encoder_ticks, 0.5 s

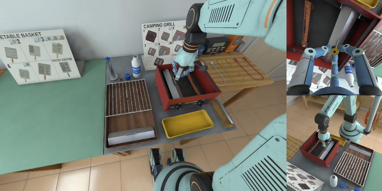R joints -4 4 100 -1 66 -88, 422 26 183, 0 -1 -100, -3 100 -1, 18, tips 0 -17 146, 15 10 146, -13 9 146. Torso joints 191. Base. Head 0 57. Camera 47 210 576, 54 0 -84, 0 -100 0
2004,2089,3181,2034,2801,1051,18,0,-17,146,15,10,146,-13,9,146,191,0,0,2048,2047,2701

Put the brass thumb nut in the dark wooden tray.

1811,1967,3349,1998,2766,1644,3,0,-3,140,-2,0,137,1,1,137,191,0,0,2048,2047,2701
